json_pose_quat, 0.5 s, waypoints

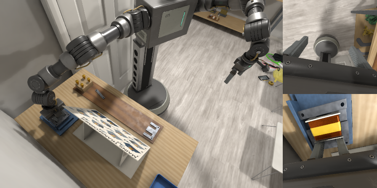R 227 -839 63, 0 0 -100, -36 93 0, 32. L 611 70 279, 0 0 -100, 0 -100 0, 110. Base. Camera 785 -710 901, -45 36 -82, 54 84 7
{"right": {"position": [0.227, -0.839, 0.063], "rotation": [0.000, -0.183, 0.983, -0.001], "gripper": 0.032}, "left": {"position": [0.611, 0.070, 0.279], "rotation": [0.000, -1.000, 0.000, 0.000], "gripper": 0.110}, "base": [0.000, 0.000, 0.000]}

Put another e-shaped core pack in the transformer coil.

{"right": {"rotation": [0.000, -0.183, 0.983, 0.000], "gripper": 0.047}}
